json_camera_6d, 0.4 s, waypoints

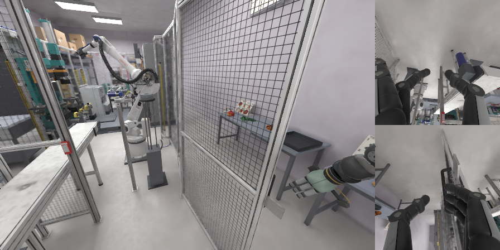R 509 286 610, -17 64 75, -94 13 -32, 30, tips 0 -25 144, 23 23 146, 0 23 146, -23 23 146. L -410 494 353, -16 76 63, -88 18 -44, 30, tips 0 25 145, 23 -101 131, 0 -23 147, -23 -99 132. Base. Head -28 22. Camera 1672, 0 -93 -38
{"right": {"position": [0.509, 0.286, 0.610], "rotation": [0.302, 0.759, -0.576, -0.938, 0.128, -0.323], "gripper": 0.030, "thumb": [0.000, -0.025, 0.144], "index": [0.023, 0.023, 0.146], "middle": [0.000, 0.023, 0.146], "ring": [-0.023, 0.023, 0.146]}, "left": {"position": [-0.410, 0.494, 0.353], "rotation": [0.445, 0.625, -0.642, -0.881, 0.177, -0.438], "gripper": 0.030, "thumb": [0.000, 0.025, 0.145], "index": [0.023, -0.101, 0.131], "middle": [0.000, -0.023, 0.147], "ring": [-0.023, -0.099, 0.132]}, "base": [0.000, 0.000, 0.000], "head": [-0.490, 0.386]}

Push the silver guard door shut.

{"right": {"position": [0.520, 0.239, 0.670], "rotation": [0.318, 0.825, -0.467, -0.918, 0.145, -0.369], "gripper": 0.035, "thumb": [0.000, -0.028, 0.145], "index": [0.023, 0.025, 0.147], "middle": [0.000, 0.025, 0.146], "ring": [-0.023, 0.025, 0.147]}, "left": {"position": [-0.410, 0.494, 0.353], "rotation": [0.444, 0.625, -0.642, -0.881, 0.177, -0.438], "gripper": 0.030, "thumb": [0.000, 0.025, 0.145], "index": [0.023, -0.103, 0.129], "middle": [0.000, -0.022, 0.146], "ring": [-0.023, -0.103, 0.128]}, "base": [0.000, 0.000, 0.000], "head": [-0.489, 0.387]}
